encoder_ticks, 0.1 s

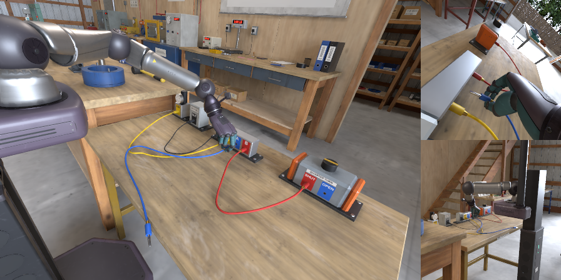R joints -36 92 -70 87 60 42 58, 579 -163 52, 6 -1 -100, 1 -100 1, 8, tips 15 35 125, 25 58 126, 7 57 125, -10 43 56, -22 42 51. Torso joints 774. Base. Camera 53 -588 460, 62 61 -49, 73 -68 9
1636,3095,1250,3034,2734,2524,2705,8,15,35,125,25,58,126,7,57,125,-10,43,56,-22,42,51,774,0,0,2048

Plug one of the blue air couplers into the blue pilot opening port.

1643,3103,1251,3018,2733,2524,2716,0,18,57,117,22,45,122,6,49,121,-10,43,56,-21,41,51,774,0,0,2048
